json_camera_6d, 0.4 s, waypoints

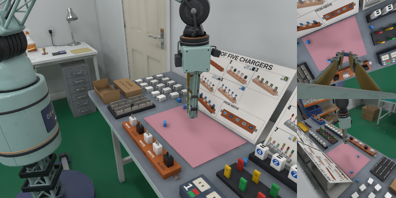R 159 38 782, 7 89 46, -1 46 -89, 21. Base. Camera 536, -5 -89 -45
{"arm": {"position": [0.159, 0.038, 0.782], "rotation": [0.998, -0.054, -0.042, -0.013, 0.461, -0.887], "gripper": 0.021}, "base": [0.000, 0.000, 0.000]}

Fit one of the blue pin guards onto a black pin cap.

{"arm": {"position": [0.085, 0.101, 0.697], "rotation": [0.937, -0.205, 0.282, 0.343, 0.407, -0.847], "gripper": 0.000}, "base": [0.000, 0.000, 0.001]}
